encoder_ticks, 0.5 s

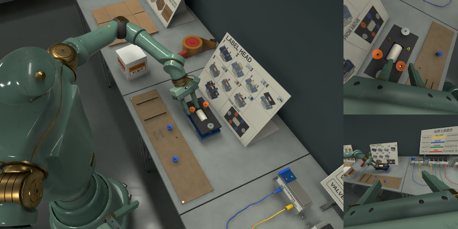R joints 13 69 33 125 -96 83 -37, 416 -321 1262, 64 65 -41, 73 -68 6, 110. L joints 77 61 -82 103 -113 58 -23, 536 245 968, 38 -41 -83, -74 -67 -1, 42. Torso joints 355. Base. Camera 473 -530 2000, -2 58 -81, 100 3 0
2202,2833,2424,3471,956,2990,1625,110,2923,2742,1113,3222,763,2705,1788,42,355,0,0,2048

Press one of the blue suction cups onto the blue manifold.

2201,2833,2425,3472,956,2991,1625,110,2945,2763,1121,3266,761,2738,1797,42,355,0,0,2048
